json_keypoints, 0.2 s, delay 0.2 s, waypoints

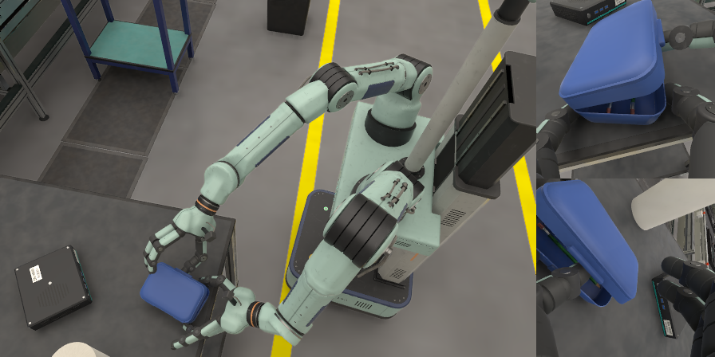R 567 550 101, 29 78 -55, 65 26 72, 79, tips 0 -52 176, 15 50 178, -15 50 178. L 479 594 31, 88 -5 -47, -7 -100 -3, 123, tips 0 53 182, 15 -121 160, -15 -64 181. Camera 268 833 1074, 11 -54 -83, -96 -28 5
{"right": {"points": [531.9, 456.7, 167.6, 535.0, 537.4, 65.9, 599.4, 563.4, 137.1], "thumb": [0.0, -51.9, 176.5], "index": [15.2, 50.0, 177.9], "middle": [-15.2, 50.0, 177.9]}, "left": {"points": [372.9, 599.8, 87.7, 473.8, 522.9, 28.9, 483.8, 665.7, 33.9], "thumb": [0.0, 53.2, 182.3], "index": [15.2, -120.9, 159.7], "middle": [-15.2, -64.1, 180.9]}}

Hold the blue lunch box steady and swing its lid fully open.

{"right": {"points": [523.8, 478.2, 208.7, 539.4, 565.6, 113.9, 603.0, 579.2, 189.1], "thumb": [0.0, -51.3, 176.5], "index": [15.2, 50.5, 177.9], "middle": [-15.2, 50.5, 177.9]}, "left": {"points": [372.8, 600.7, 85.8, 473.4, 530.8, 27.0, 483.7, 657.8, 32.0], "thumb": [0.0, 35.3, 181.4], "index": [15.2, -121.3, 159.3], "middle": [-15.2, -38.5, 180.9]}}
